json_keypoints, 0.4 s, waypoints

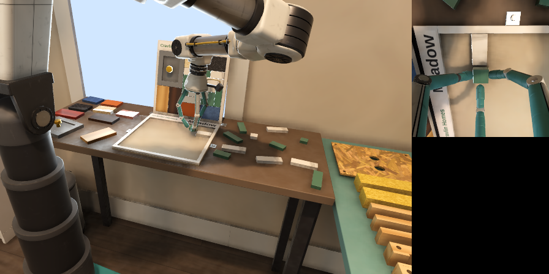R 503 -179 38, 0 9 -100, -90 43 4, 24, tips 0 -20 199, 18 11 199, -12 7 198. Base. Camera -345 -524 477, 84 28 -47, 34 -94 5
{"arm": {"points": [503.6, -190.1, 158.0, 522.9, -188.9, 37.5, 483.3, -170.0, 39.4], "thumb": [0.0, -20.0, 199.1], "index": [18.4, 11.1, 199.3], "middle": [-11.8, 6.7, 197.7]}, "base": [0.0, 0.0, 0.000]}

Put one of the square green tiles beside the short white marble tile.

{"arm": {"points": [504.6, -188.2, 148.4, 517.2, -183.7, 28.3, 491.1, -171.0, 29.5], "thumb": [0.0, -15.5, 198.0], "index": [13.9, 5.3, 197.4], "middle": [-11.8, 6.6, 197.8]}, "base": [-0.1, 0.0, 0.000]}
